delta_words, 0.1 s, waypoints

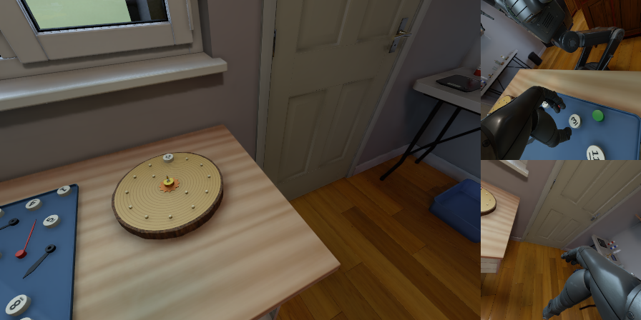R 388 102 95, 0 100 1, 5 -1 100, 96, tips 15 -12 123, 21 106 124, 4 106 125, -13 107 122, -28 104 102. L -483 409 48, 1 100 1, -98 0 20, 38, tips 15 -20 124, 24 -73 125, 6 -73 125, -10 -40 66, -21 -39 60. Base. Head 3 29. Camera 465, -1 65 76, 100 1 0

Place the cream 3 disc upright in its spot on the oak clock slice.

R right 0 tipaway 0 L left 6 down 16 near 9 tipnear 1 cw 2 close 1t500500500i500500500m500501500r500500500l500500499 B500500500 E504497
